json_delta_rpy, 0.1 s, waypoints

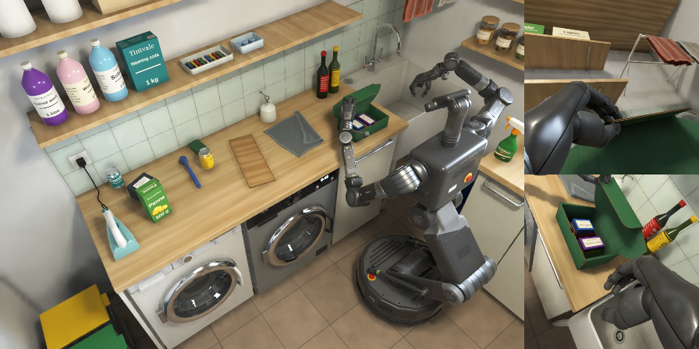R 410 -345 204, 1 0 -100, 82 58 1, 25, tips 15 27 125, 24 67 125, 6 67 125, -10 40 66, -22 39 60. L 580 -40 209, 62 -78 -8, -12 0 -99, 0, tips 16 -42 123, 25 -54 126, 5 -58 127, -10 -43 56, -22 -42 51. Base. Camera -562 1220 1401, 60 -35 -72, -57 -82 -8

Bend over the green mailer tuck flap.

{"right": {"position": {"x": 0.9, "y": 1.6, "z": -0.3}, "rotation": {"roll": -0.3, "pitch": 0.3, "yaw": 0.2}, "grip": 0.27, "thumb": {"thumb_x": 0.1, "thumb_y": 0.0, "thumb_z": 0.0}, "index": {"index_x": 0.0, "index_y": -0.2, "index_z": 0.0}, "middle": {"middle_x": 0.0, "middle_y": 0.2, "middle_z": 0.1}, "ring": {"ring_x": 0.0, "ring_y": 0.0, "ring_z": 0.1}, "little": {"little_x": 0.1, "little_y": 0.0, "little_z": 0.2}}, "left": {"position": {"x": 4.9, "y": 1.0, "z": -6.6}, "rotation": {"roll": 0.1, "pitch": 1.7, "yaw": 0.1}, "thumb": {"thumb_x": 2.3, "thumb_y": -18.5, "thumb_z": -8.3}, "index": {"index_x": -2.9, "index_y": 9.7, "index_z": -4.0}, "middle": {"middle_x": 0.3, "middle_y": 16.0, "middle_z": -7.2}, "ring": {"ring_x": -0.1, "ring_y": -0.3, "ring_z": -0.4}, "little": {"little_x": 0.5, "little_y": 0.2, "little_z": 0.2}}, "base": {"forward": 0.0, "left": 0.5, "turn_left": 0.0}}
